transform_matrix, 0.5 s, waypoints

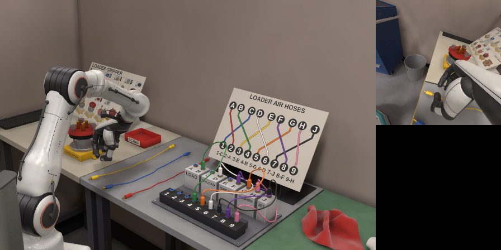R 616 44 81, -26 14 -96, 64 76 -7, 8, tips 24 46 154, 25 88 156, 9 61 105, -14 57 94, -30 56 84. Base. Camera -938 -658 890, 91 21 -36, 23 -97 2
matrix: -0.720 0.644 -0.260 0.616 0.633 0.762 0.135 0.044 0.286 -0.067 -0.956 0.081; gripper: 0.008; thumb: 0.024 0.046 0.154; index: 0.025 0.088 0.156; middle: 0.009 0.061 0.105; ring: -0.014 0.057 0.094; little: -0.030 0.056 0.084
base: 0.000 0.000 0.000

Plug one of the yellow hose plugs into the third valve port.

matrix: -0.731 0.619 -0.288 0.611 0.575 0.785 0.228 0.062 0.368 0.001 -0.930 0.008; gripper: 0.007; thumb: 0.025 0.046 0.154; index: 0.024 0.088 0.156; ring: -0.014 0.056 0.093
